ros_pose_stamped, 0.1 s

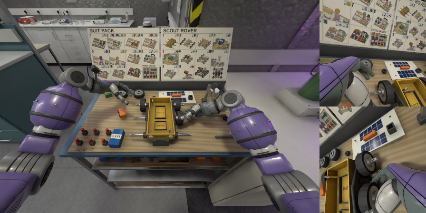R 519 -98 902, -30 90 -32, 71 -1 -70, 63, tips 14 8 124, 24 86 126, 6 87 126, -10 43 56. L 593 151 960, -17 -72 -67, -97 0 24, 79, tips 15 0 124, 24 -94 126, 7 -94 125, -10 -41 66. Base. Head 0 45. Camera 166 0 1322, 71 0 -70, 0 -100 0
right_pose: {position: {x: 0.5190, y: -0.0985, z: 0.9020}, orientation: {x: -0.703, y: -0.411, z: -0.117, w: 0.569}}
right_gripper: {position: 0.0628}
right_thumb: {thumb_x: 0.0141, thumb_y: 0.0084, thumb_z: 0.1244}
right_index: {index_x: 0.0237, index_y: 0.0856, index_z: 0.1257}
right_middle: {middle_x: 0.0059, middle_y: 0.0869, middle_z: 0.1255}
right_ring: {ring_x: -0.0099, ring_y: 0.0434, ring_z: 0.0558}
left_pose: {position: {x: 0.5932, y: 0.1511, z: 0.9597}, orientation: {x: 0.681, y: -0.611, z: 0.196, w: 0.353}}
left_gripper: {position: 0.0790}
left_thumb: {thumb_x: 0.0148, thumb_y: 0.0002, thumb_z: 0.1244}
left_index: {index_x: 0.0237, index_y: -0.0940, index_z: 0.1256}
left_middle: {middle_x: 0.0065, middle_y: -0.0937, middle_z: 0.1254}
left_ring: {ring_x: -0.0103, ring_y: -0.0405, ring_z: 0.0657}
base: {forward: 0.0000, left: 0.0000, turn_left: 0.000}
head: {pan: 0.001, tilt: 0.781}

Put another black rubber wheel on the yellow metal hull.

right_pose: {position: {x: 0.5180, y: -0.0965, z: 0.9020}, orientation: {x: -0.703, y: -0.411, z: -0.117, w: 0.569}}
right_gripper: {position: 0.0640}
right_thumb: {thumb_x: 0.0141, thumb_y: 0.0076, thumb_z: 0.1244}
right_index: {index_x: 0.0236, index_y: 0.0865, index_z: 0.1257}
right_middle: {middle_x: 0.0059, middle_y: 0.0879, middle_z: 0.1255}
right_ring: {ring_x: -0.0099, ring_y: 0.0435, ring_z: 0.0557}
left_pose: {position: {x: 0.5983, y: 0.1549, z: 0.9579}, orientation: {x: 0.672, y: -0.641, z: 0.187, w: 0.321}}
left_gripper: {position: 0.0921}
left_thumb: {thumb_x: 0.0148, thumb_y: 0.0070, thumb_z: 0.1243}
left_index: {index_x: 0.0237, index_y: -0.1002, index_z: 0.1256}
left_middle: {middle_x: 0.0065, middle_y: -0.1002, middle_z: 0.1253}
left_ring: {ring_x: -0.0103, ring_y: -0.0405, ring_z: 0.0658}
base: {forward: 0.0000, left: 0.0001, turn_left: 0.000}
